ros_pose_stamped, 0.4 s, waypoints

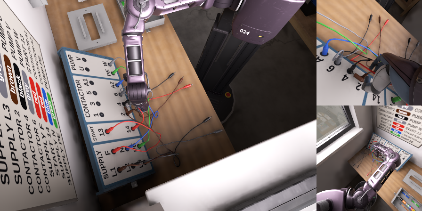R 490 -366 111, 31 -51 -80, -50 63 -59, 12, tips 14 23 90, 14 60 93, 5 36 65, -8 33 55, -18 33 50. Base. Camera 750 -200 958, -33 -7 -94, -32 95 4
pose: {position: {x: 0.4896, y: -0.3656, z: 0.1107}, orientation: {x: -0.300, y: 0.901, z: -0.305, w: 0.071}}
gripper: {position: 0.0121}
thumb: {thumb_x: 0.0142, thumb_y: 0.0231, thumb_z: 0.0902}
index: {index_x: 0.0137, index_y: 0.0596, index_z: 0.0927}
middle: {middle_x: 0.0051, middle_y: 0.0361, middle_z: 0.0653}
ring: {ring_x: -0.0084, ring_y: 0.0335, ring_z: 0.0550}
little: {little_x: -0.0183, little_y: 0.0330, little_z: 0.0496}
base: {forward: 0.0000, left: 0.0000, turn_left: 0.000}

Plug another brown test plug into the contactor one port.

pose: {position: {x: 0.4840, y: -0.3555, z: 0.1269}, orientation: {x: -0.299, y: 0.901, z: -0.306, w: 0.070}}
gripper: {position: 0.0111}
thumb: {thumb_x: 0.0149, thumb_y: 0.0239, thumb_z: 0.0912}
index: {index_x: 0.0137, index_y: 0.0568, index_z: 0.0915}
middle: {middle_x: 0.0051, middle_y: 0.0361, middle_z: 0.0623}
little: {little_x: -0.0173, little_y: 0.0331, little_z: 0.0507}
base: {forward: -0.0006, left: 0.0006, turn_left: 0.001}
